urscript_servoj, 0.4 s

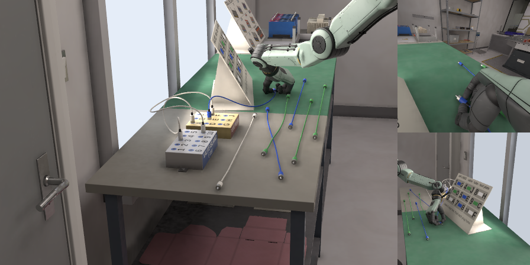R joints 42 41 38 -46 -69 126, 516 -595 -2, 28 -39 -88, -82 -57 0, 5, tips 23 38 128, 24 71 130, 8 53 89, -14 49 79. Torso joints 733. Base. Camera 274 1637 673, 23 -91 -35, -97 -23 -4
servoj([0.7376, 0.7213, 0.6693, -0.8026, -1.1977, 2.2006])
rq_move(244)
set_thumb([0.023, 0.038, 0.128])
set_index([0.024, 0.071, 0.130])
set_middle([0.008, 0.053, 0.089])
set_ring([-0.014, 0.049, 0.079])
set_torso([0.733])
set_base([0.000, 0.000, 0.0000])

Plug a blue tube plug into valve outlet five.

servoj([0.7375, 0.7084, 0.7172, -0.7941, -1.2224, 2.1735])
rq_move(255)
set_thumb([0.023, 0.049, 0.124])
set_index([0.026, 0.060, 0.126])
set_middle([0.008, 0.053, 0.082])
set_ring([-0.014, 0.049, 0.074])
set_base([0.000, 0.000, -0.0001])
